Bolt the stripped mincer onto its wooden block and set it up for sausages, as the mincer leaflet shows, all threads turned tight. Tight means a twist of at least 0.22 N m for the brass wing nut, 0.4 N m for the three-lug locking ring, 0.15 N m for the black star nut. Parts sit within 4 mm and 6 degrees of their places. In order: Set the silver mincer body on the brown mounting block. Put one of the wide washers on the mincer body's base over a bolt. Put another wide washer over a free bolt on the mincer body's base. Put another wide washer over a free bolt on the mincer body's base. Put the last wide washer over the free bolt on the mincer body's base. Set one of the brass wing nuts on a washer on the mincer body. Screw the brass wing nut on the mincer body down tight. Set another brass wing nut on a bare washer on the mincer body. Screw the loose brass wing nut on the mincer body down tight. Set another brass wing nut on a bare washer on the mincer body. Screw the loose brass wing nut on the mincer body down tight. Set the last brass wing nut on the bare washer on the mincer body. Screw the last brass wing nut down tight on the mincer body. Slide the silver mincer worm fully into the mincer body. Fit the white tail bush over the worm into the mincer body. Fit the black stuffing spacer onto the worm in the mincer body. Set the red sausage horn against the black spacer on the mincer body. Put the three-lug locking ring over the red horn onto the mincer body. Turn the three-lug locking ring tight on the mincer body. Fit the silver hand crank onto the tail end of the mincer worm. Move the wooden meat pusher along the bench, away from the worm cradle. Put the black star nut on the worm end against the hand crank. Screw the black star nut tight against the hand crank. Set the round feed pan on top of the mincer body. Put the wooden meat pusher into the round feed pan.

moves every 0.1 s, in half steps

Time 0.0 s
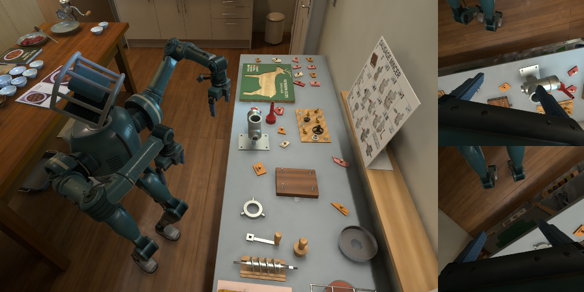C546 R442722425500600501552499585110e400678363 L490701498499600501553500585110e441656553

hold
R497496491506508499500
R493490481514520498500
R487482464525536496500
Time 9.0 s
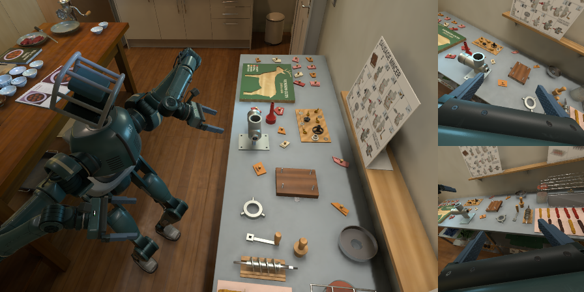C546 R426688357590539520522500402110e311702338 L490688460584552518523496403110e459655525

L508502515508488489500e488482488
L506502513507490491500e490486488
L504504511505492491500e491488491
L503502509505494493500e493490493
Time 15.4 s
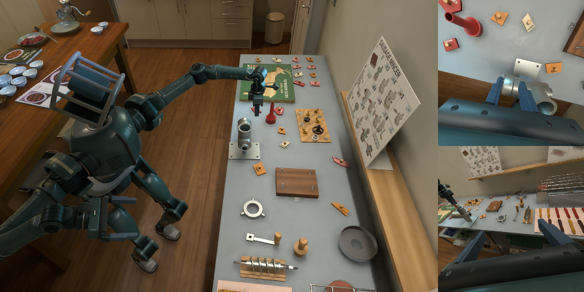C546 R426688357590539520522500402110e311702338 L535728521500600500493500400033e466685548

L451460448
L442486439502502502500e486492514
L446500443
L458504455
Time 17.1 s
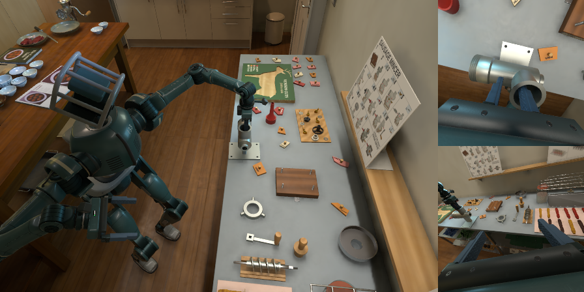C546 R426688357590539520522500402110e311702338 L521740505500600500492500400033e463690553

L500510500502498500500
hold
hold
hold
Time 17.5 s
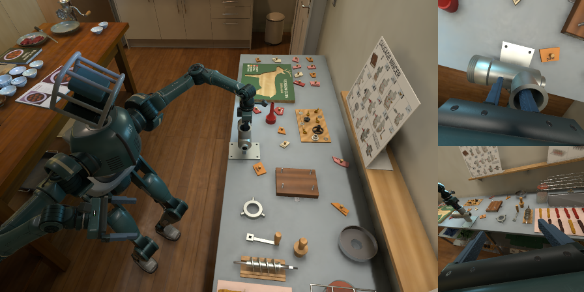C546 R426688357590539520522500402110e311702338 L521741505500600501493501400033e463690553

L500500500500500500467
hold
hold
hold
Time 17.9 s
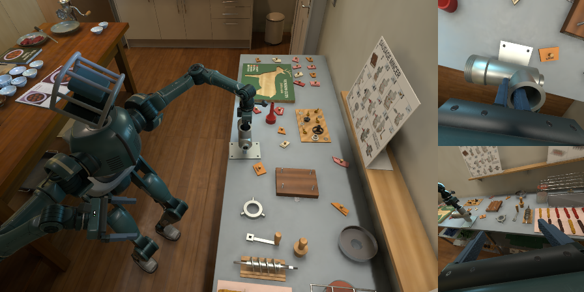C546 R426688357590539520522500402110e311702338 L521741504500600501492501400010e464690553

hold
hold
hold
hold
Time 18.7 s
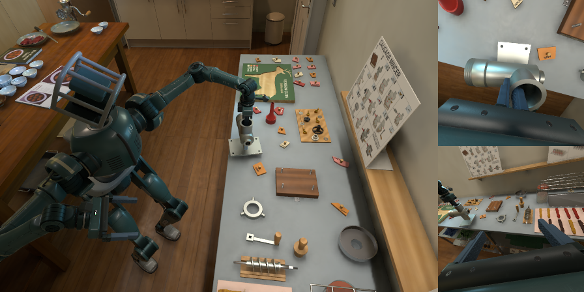C546 R426688357590540520522500402110e311702338 L521731504499600501493501400008e463687552

L493376448498504498500
L493400424498506498500
L492426402498506498500
L492442392500506498500e519456424
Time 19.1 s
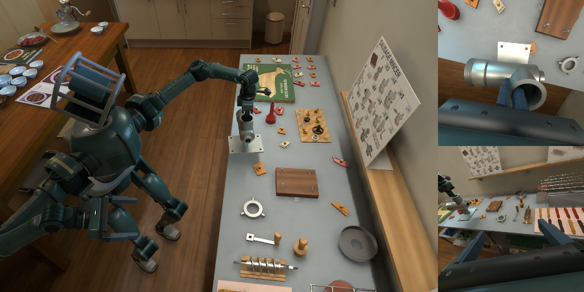C546 R426688357590539520522500402110e311702338 L520713488499600500489500401008e467677540

L491454398500506500500e515460423
L491460410500506500500e511468429
L492468434e506478444
L495474455500502500500e502486460
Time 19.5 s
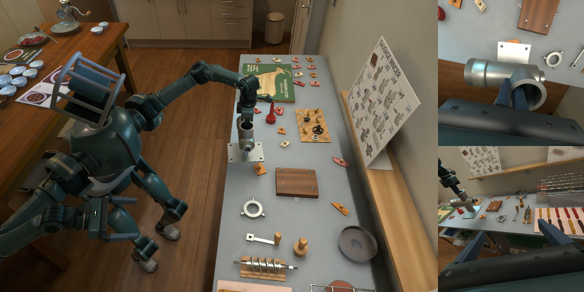C546 R426688357590540520522500402110e311702338 L519707470499600500486500401008e470670526

L495480479500502500500e501492480
L497486493e499496492
Le498498498
hold
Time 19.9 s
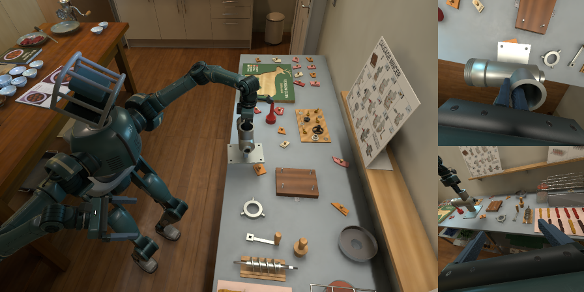C546 R426688357590540520522500402110e311702338 L519707469499600501485500401008e470670523

hold
hold
L496488499
L496486499
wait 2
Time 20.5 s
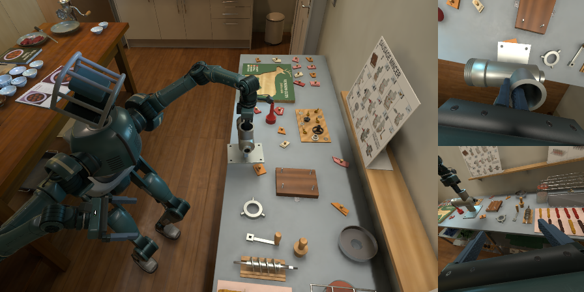C546 R426688357590539520522500402110e311702338 L518706468499600500485500401008e470670523

hold
L496490501 B501500500
B506504500
B515510500
B526518500
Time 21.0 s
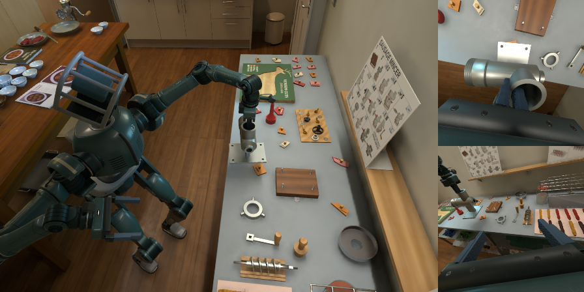C546 R431688357590539520522500402110e314702338 L522706469499600500485500401008e474670523

B536524499
B543529499
B548532499
L498488500 B550534500
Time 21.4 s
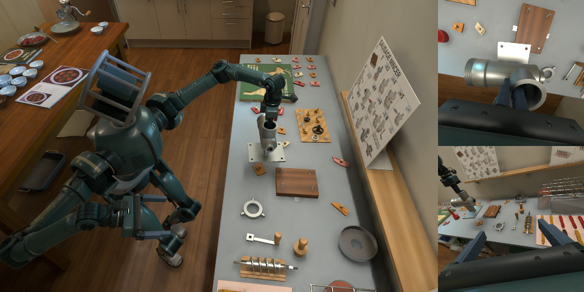C546 R453688358590539520522500402110e335702339 L546706469499600500485500401008e495670524

B550534499
B547532499
B540527499
B532521500
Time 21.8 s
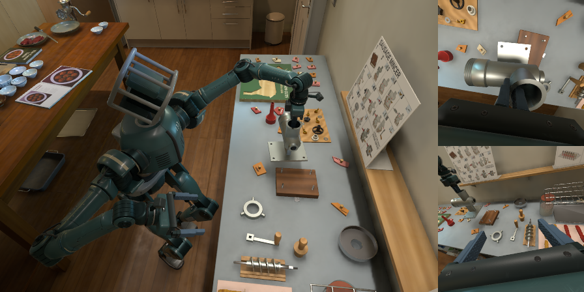C546 R477688359590540520521500402110e358702340 L569707470499600501485500401008e519670525

B522515500
B511508500
hold
hold
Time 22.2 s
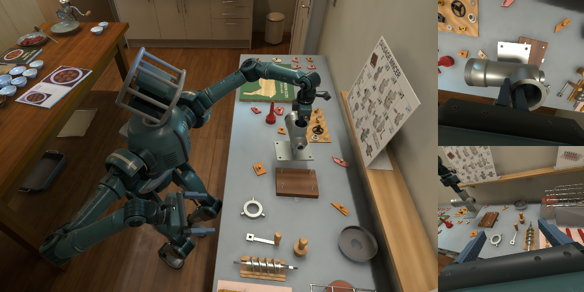C546 R482688359590540520522500402110e366702341 L574706470499600500485500401008e526670525

hold
hold
hold
hold
hold
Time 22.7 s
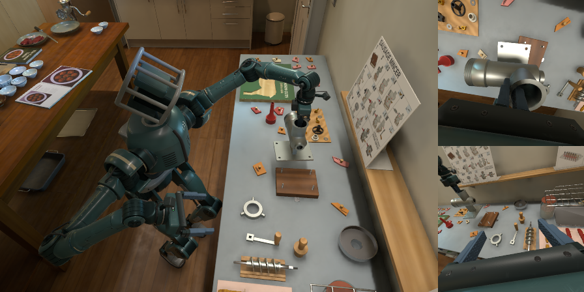C546 R481688359590539520521500402110e366702341 L574706470499600501485500401008e526670525

L502504502
L508520503
L511534506500502500500
L511536508
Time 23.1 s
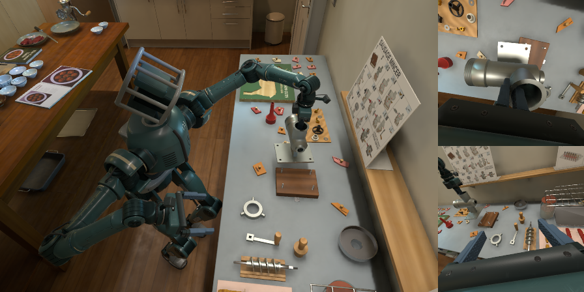C546 R481688359590539520521500402110e366702341 L576712471499600500484500401008e527672526

L507530507500502502500
L505520505
L502504500
hold
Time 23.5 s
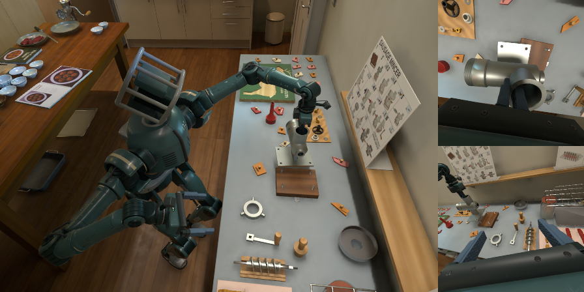C546 R481688359590539520521500402110e366702341 L578719472498600500483500401008e528675527

hold
hold
hold
L499488480500502500500
L498488457500506500500
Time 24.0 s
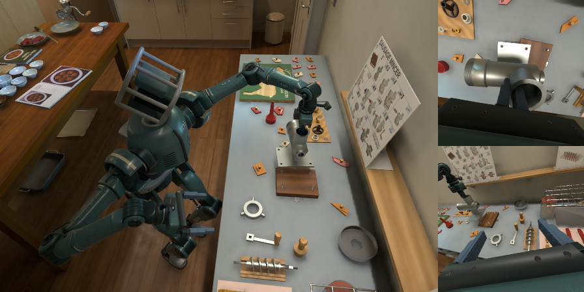C546 R481688359590539520521500402110e366702341 L578719469498600501482500402008e529675526

L499490439498508502500
L502490434498508502500
L502490432498508500500
L500490433498508500500
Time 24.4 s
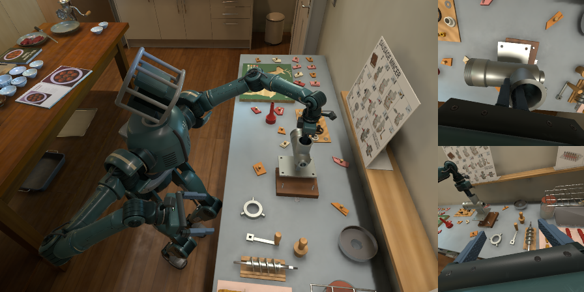C546 R481688359590540520521500402110e366702341 L578719455498600499476499403008e531675513

L499500449498506500500
L498510469498504500500
L500514488
L498510498
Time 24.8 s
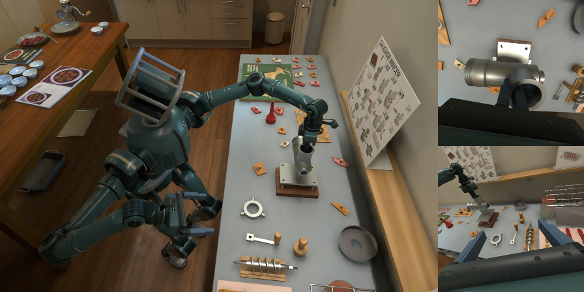C546 R482688359590540520521500402110e366702341 L579724449498600498474498404008e532677507

L498506500
L496504501
L496500501
hold
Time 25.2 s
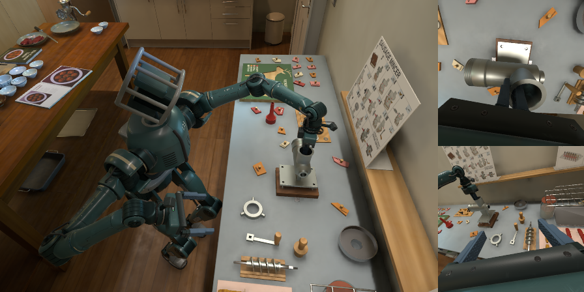C546 R481688359590539520521500402110e366702341 L579726449498600498474497404008e532678508

L498490502
hold
hold
L498500502
L498510500
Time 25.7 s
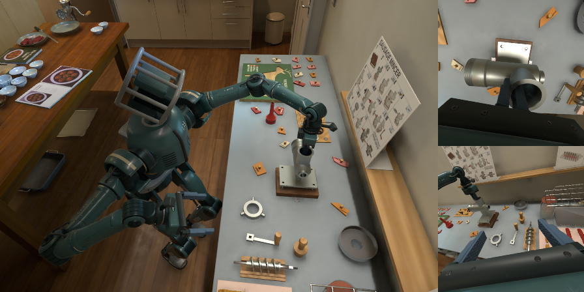C546 R481688359590539520521500402110e366702341 L579728449498600498474497404008e532679508

L498516502
L498510502
L496508501
L496506499
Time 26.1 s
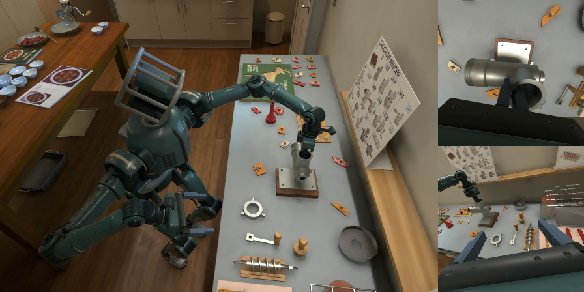C546 R481688359590539520521500402110e366702341 L579733449498600498474497404008e533681509

L498500500
hold
L500494502
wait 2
L500496502e498496498
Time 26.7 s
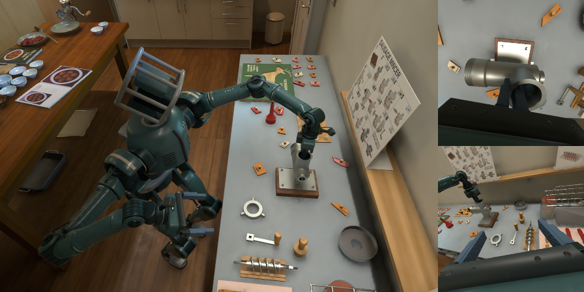C546 R481688359590539520521500402110e366702341 L578733449498600498474498404008e533681509

L500498502e498498500
L500500502
hold
hold
L500506502500500502518
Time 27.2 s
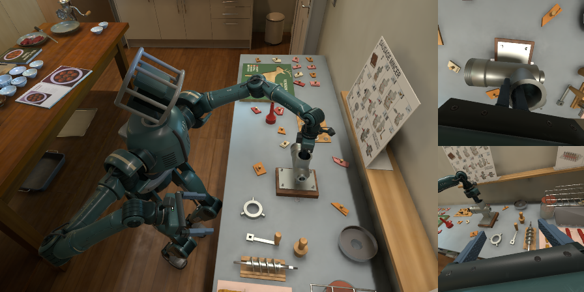C546 R481688359590539520521500402110e366702341 L578733449499600498474498404008e533681509

L500504502
L500502502
hold
hold
hold
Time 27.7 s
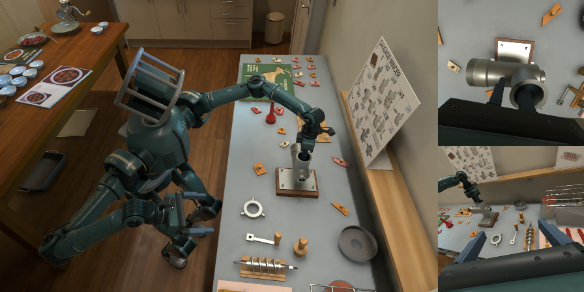C546 R481688359590539520521500402110e366702341 L578733449498600498474498404026e533681509

hold
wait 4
L502502500
hold
hold
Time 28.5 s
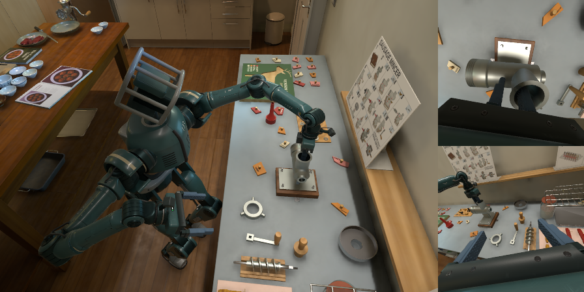C546 R481688359590539520521500402110e366702341 L578734449498600498474498404026e533681509

hold
L500476502
L503452507498502500511
L515430524488510496500
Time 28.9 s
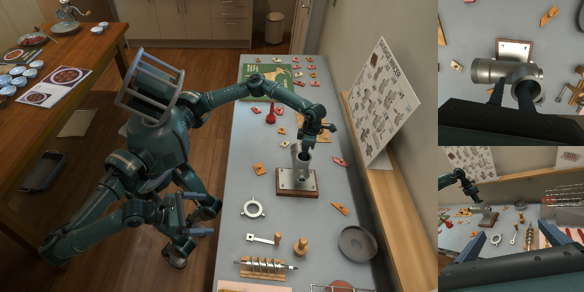C546 R481688359590539520521500402110e366702341 L579727450498600497472496404031e532679509

L527422549479520493500
L542434571471530490500
L550454584466536487500e489508587
L557468591462538486500e487520585
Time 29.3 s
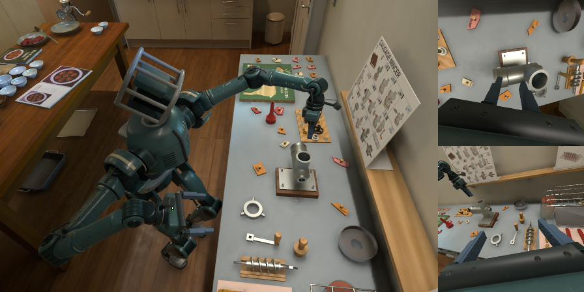C546 R481688359590539520522500402110e366702341 L588714465503597474451479415037e530678523

L557474593462536484500
L561496592466528481500
L566518589475518478500
L567548579487502476500
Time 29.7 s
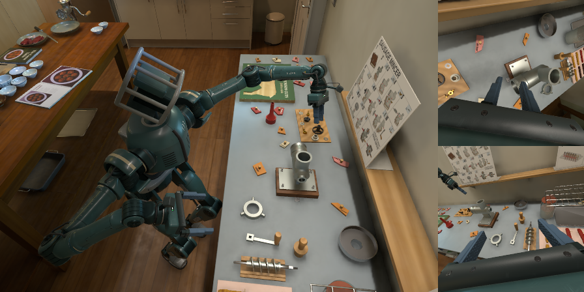C546 R481688359590539520521500402110e366702341 L601715484509588453434471431037e529685536

L566572571496488473500
L564586562500480474500
L564588560502476474500
L564588558504474474500
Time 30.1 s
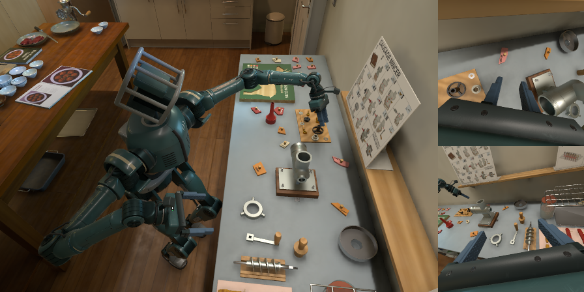C546 R481688359590539520521500402110e366702341 L615733498533584456440483422037e527694545

L562588558504474474500
L562590558504476474500
L562588558502476474500e501530504
L557582553502476476500
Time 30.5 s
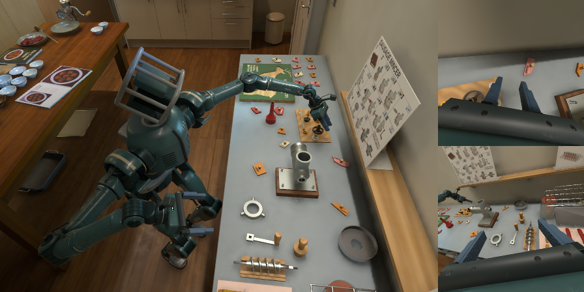C546 R481688359590539520521500402110e366702341 L628751510554577465452494412037e526701548

L550570546503480480500
L537554536502484484500
L527538524502488488500
L514518512
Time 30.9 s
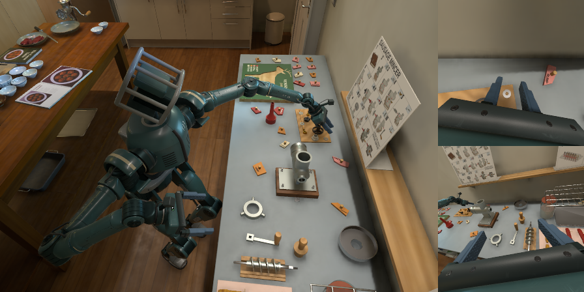C546 R481688359590539520521500402110e366702341 L635762517565571473461500408037e527707546

L506506503500498498500
hold
hold
hold
L498514502
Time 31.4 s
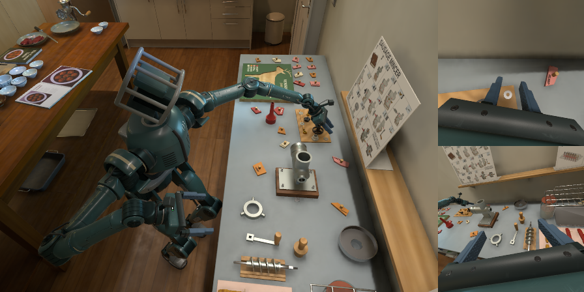C546 R481688359590539520521500402110e366702341 L636762517565571473461500408037e527707545

L495530503
L493544505
L493546505
L493542505
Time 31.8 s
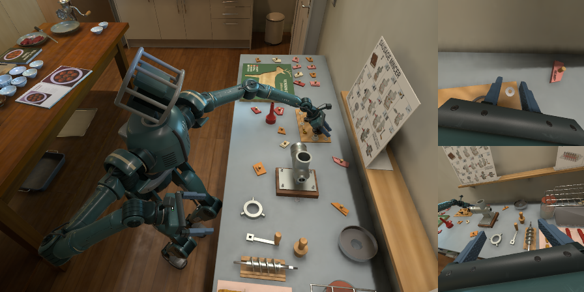C546 R481688359590539520521500402110e366702341 L634770518565571473461500408037e527710545

L495532503
L498518502
hold
hold
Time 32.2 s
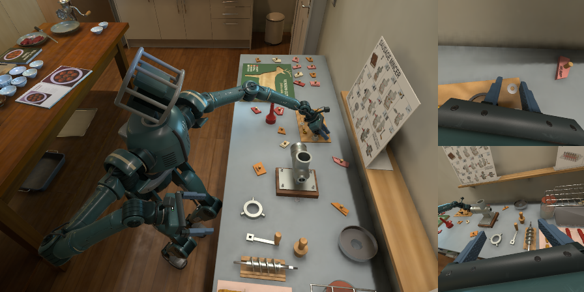C546 R481688359590539520521500402110e366702341 L634774519565571473461500408037e527712545

L500500500498500500482
hold
L500500502500500500500
hold
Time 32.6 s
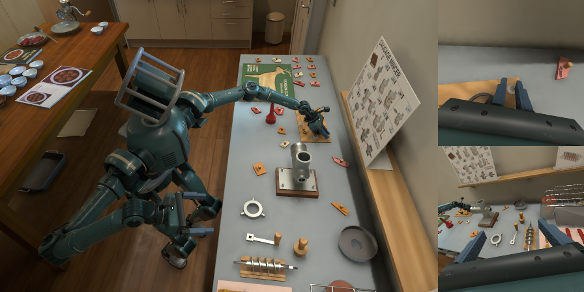C546 R481688359590539520521500402110e366702341 L634774519565571472461500408019e527713545

hold
hold
L500500500500500500518
hold
hold
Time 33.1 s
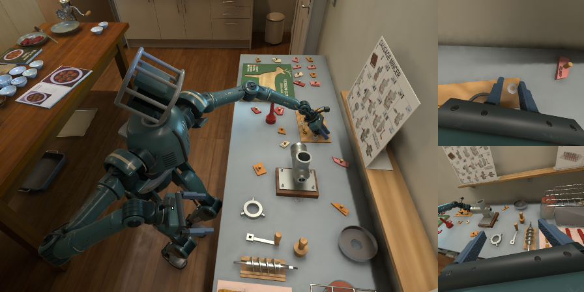C546 R481688359590539520521500402110e366702341 L634774519565571472461500408036e527712545

hold
hold
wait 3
L500484500500498500500
L500468500502492502500
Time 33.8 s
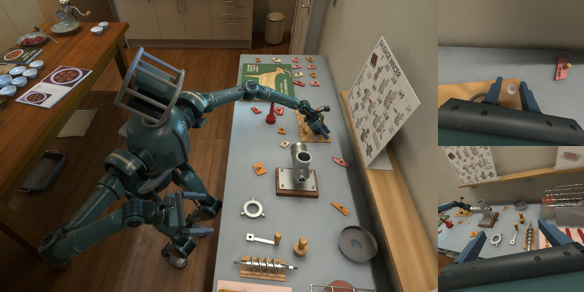C546 R481688359590539520521500402110e366702341 L634772519565571473462500407037e527712545

L500464500501478508500
L502470500502466512500
L502476500502458514500
L502478502502456514500
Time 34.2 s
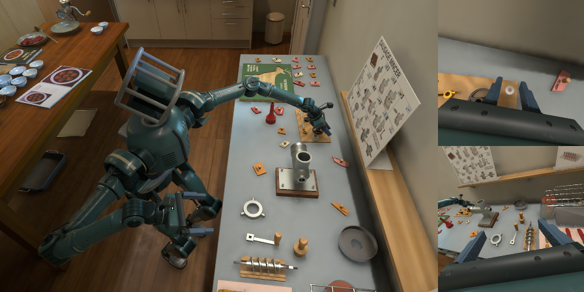C546 R481688359590539520521500402110e366702341 L634766519563577490487499401037e529705543

L502480502502458512500
L500484502502464510500
L500488502501474508500
L500492502501482506500
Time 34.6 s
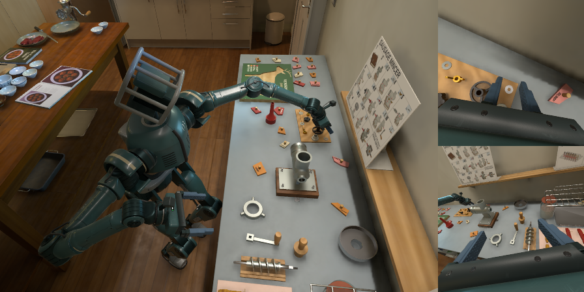C546 R481688359590539520521500402110e366702341 L634763519558581506510500400037e531701536

L500496502
hold
hold
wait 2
L498520500500498502500
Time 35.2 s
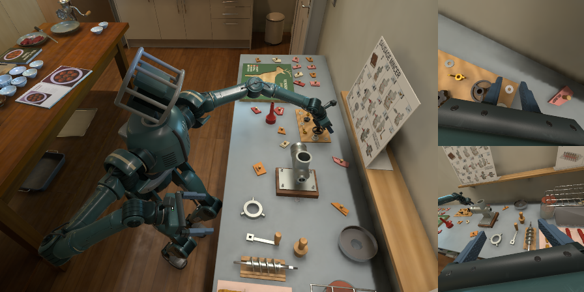C546 R481688359590539520521500402110e366702341 L634762519558581507512500401037e532701535

L496542499
L498550500
L498544502
L498526500
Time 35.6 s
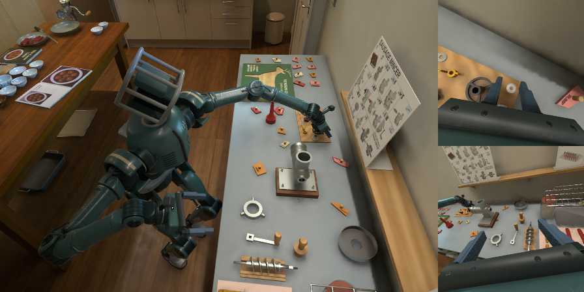C546 R481688359590539520521500402110e366702341 L634771520557582508513500401037e533705533

hold
hold
hold
L500502500
L500504500
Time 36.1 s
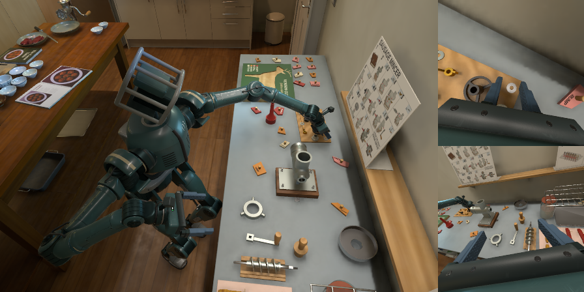C546 R481688359590539520521500402110e366702341 L634773519557582508513500401037e533705533

L500508500
L500508500
L500508500
L500508500
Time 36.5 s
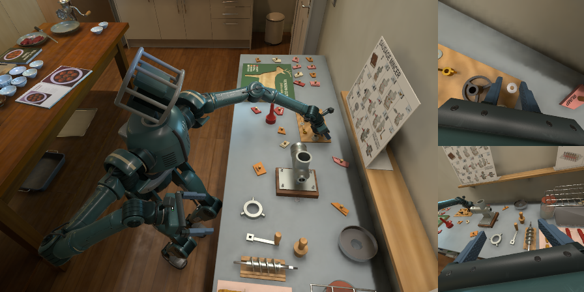C546 R481688359590539520521500402110e366702341 L634774519557582508513500401037e533706533

L500508500
L500508500
L500506500498500500500
hold
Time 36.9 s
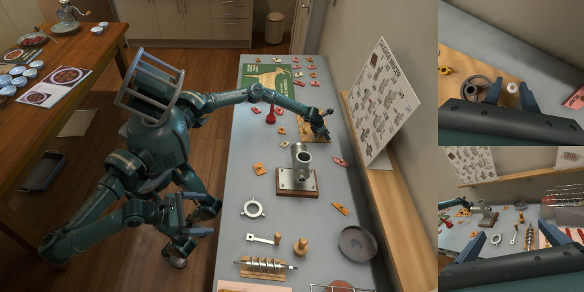C546 R481688359590539520521500402110e366702341 L633776519557582507513500401037e533707532

hold
hold
L500502500502502500500
hold
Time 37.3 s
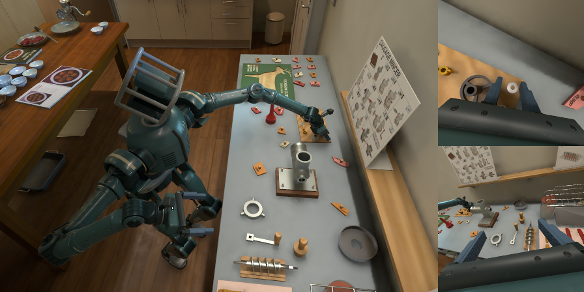C546 R481688359590539520521500402110e366702341 L633776519557582507512500401037e533707532

L500502500
hold
L500500500500500500482
hold
hold
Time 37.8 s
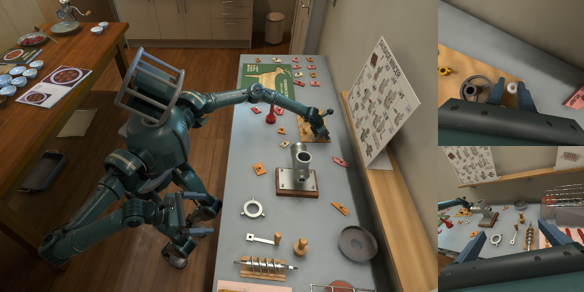C546 R481688359590539520521500402110e366702341 L634776519557582507512500401024e533707532

hold
hold
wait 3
L500500502500500500518
hold
